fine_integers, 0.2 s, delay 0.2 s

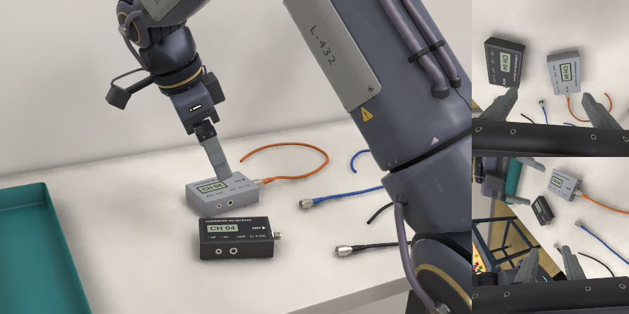R 525 29 1013, -32 59 -75, 49 -58 -66, 35. L 539 235 905, -1 -37 -93, 99 -15 5, 99. Camera -168 535 1263, 82 -39 -43, -42 -91 2
52547,2926,101264,-22922,-7716,1550,3540,53900,23515,90544,21600,18393,-3658,9900

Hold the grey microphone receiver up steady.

53924,3425,101185,-21209,-8727,1756,3540,56743,22547,86992,18629,20668,-4092,9900
